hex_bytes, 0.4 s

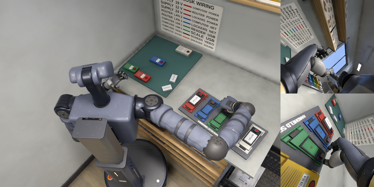R 356 1089 621, 28 92 27, -69 0 72, 14, tips 15 26 125, 15 68 126, 7 42 70, -10 40 62, -22 40 56. L -243 872 733, 71 -38 -60, -49 34 -80, 52, tips 15 -14 124, 21 -80 125, 4 -80 125, -12 -81 122, -27 -83 109. Base. Camera 1154, -12 80 58, 99 15 0

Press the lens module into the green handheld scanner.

7CF8977E97FCB567FDD9D8008008008008008007FE80D80E8017FF80F7FC7FE81580080080080080080075C800800800800800800800800800800800800800800800800800800
